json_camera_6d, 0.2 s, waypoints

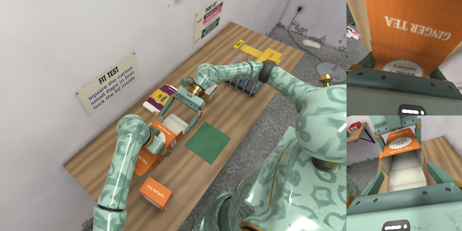R 7 20 748, -57 82 2, -76 -53 38, 110. L -61 106 732, 24 31 92, -76 -53 37, 103. Base. Camera 847, 0 -55 -83
{"right": {"position": [0.007, 0.020, 0.748], "rotation": [-0.318, -0.201, -0.927, -0.761, -0.529, 0.376], "gripper": 0.110}, "left": {"position": [-0.061, 0.106, 0.732], "rotation": [-0.607, 0.787, -0.108, -0.759, -0.534, 0.373], "gripper": 0.103}, "base": [0.000, 0.000, 0.000]}

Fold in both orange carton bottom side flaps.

{"right": {"position": [-0.007, 0.039, 0.743], "rotation": [-0.318, -0.201, -0.926, -0.760, -0.530, 0.376], "gripper": 0.110}, "left": {"position": [-0.061, 0.106, 0.732], "rotation": [-0.607, 0.788, -0.107, -0.759, -0.534, 0.373], "gripper": 0.099}, "base": [0.000, 0.000, 0.000]}
